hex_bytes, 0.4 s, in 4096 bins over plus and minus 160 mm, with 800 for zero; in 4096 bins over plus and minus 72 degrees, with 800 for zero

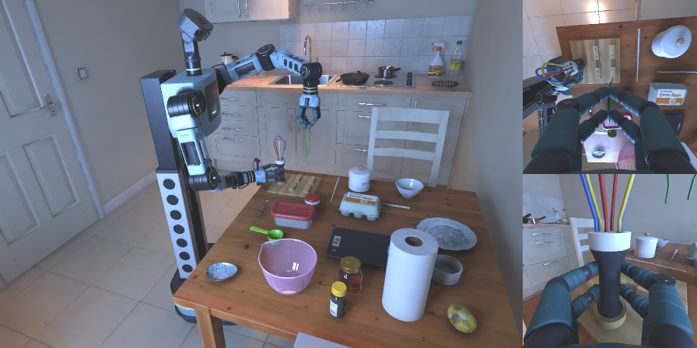R 46 718 1432, 96 0 27, 27 0 -96, 21, tips 19 -19 130, 19 18 130, -19 18 130, -19 -19 130. L 173 464 1356, -4 100 2, 90 4 -43, 0, tips 19 6 131, 19 -7 131, -19 -10 131, -19 6 131. Base. Camera 788, -3 45 89, 100 7 0

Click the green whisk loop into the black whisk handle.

800800800800800800F238008008008008008008008008008008008008A64475A87C6807A25FEB800800800800800800800800800800800800800800800
